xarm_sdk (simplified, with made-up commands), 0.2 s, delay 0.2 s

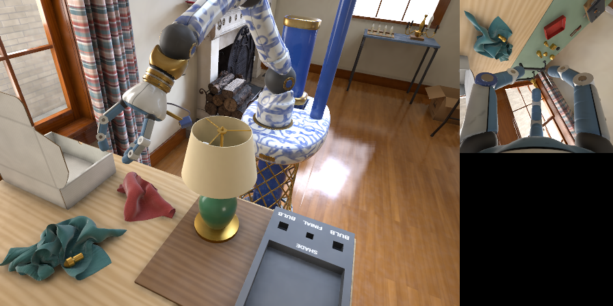R 690 -168 363, 64 -17 -75, 77 12 63, 46, tips 0 -31 146, 27 15 147, -27 16 147. Base. Camera 1039 202 704, -76 -29 -58, -40 91 7
arm.set_servo_cartesian([690.5, -167.7, 362.6, 139.9, 11.9, 88.8])
arm.set_gripper_position(273)
arm.move_thumb(0.0, -30.8, 146.3)
arm.move_index(26.6, 15.2, 146.8)
arm.move_middle(-26.7, 15.6, 147.0)
base.move(0.0, 0.0, 0.0)

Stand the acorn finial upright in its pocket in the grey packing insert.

arm.set_servo_cartesian([718.7, -227.5, 283.2, 141.0, -5.4, 64.7])
arm.set_gripper_position(275)
arm.move_thumb(0.0, -30.9, 146.3)
arm.move_index(27.3, 15.3, 146.5)
arm.move_middle(-26.8, 15.7, 147.0)
